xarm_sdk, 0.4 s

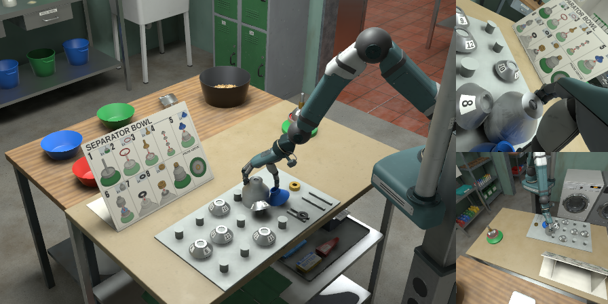R 384 434 78, 0 -1 -100, 61 79 0, 87, tips 11 -5 123, 24 98 124, 7 95 125. Base. Camera -884 1121 1158, 76 -34 -55, -41 -91 0
arm.set_servo_cartesian([383.7, 433.7, 77.7, -179.9, 0.4, 142.5])
arm.set_gripper_position(771)
arm.move_thumb(10.8, -5.4, 123.4)
arm.move_index(24.0, 98.3, 124.2)
arm.move_middle(6.8, 95.1, 125.1)
base.move(0.0, 0.0, 0.0)

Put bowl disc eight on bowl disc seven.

arm.set_servo_cartesian([377.9, 435.0, 62.9, -180.4, 0.2, 142.6])
arm.set_gripper_position(619)
arm.move_thumb(28.8, 19.3, 122.6)
arm.move_index(25.3, 75.8, 125.2)
arm.move_middle(7.3, 88.1, 125.1)
